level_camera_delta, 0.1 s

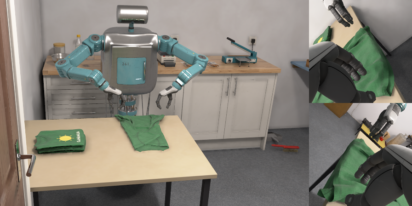R -188 777 2001, 12 99 0, 99 -12 9, 34, tips 15 22 124, 21 71 125, 4 71 125. L 95 782 2043, -7 100 -3, 95 7 31, 33, tips 15 -23 124, 21 -71 125, 4 -71 125. Base. Camera 856, 2 35 94, 100 -5 0

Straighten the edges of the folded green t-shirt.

R500510497500483501499t500500500i500500500m500500500 L502511497501516498501t500500500i500501500m500501500 B500500500
